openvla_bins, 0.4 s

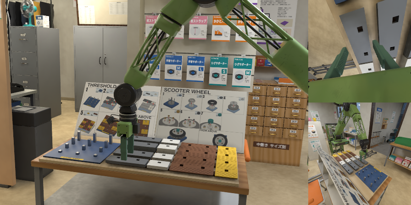R -104 204 1196, -3 98 18, 23 -17 96, 70. Base. Camera 478, 3 -98 -19

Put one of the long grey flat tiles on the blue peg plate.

128 136 131 128 128 128 172 128 128 128
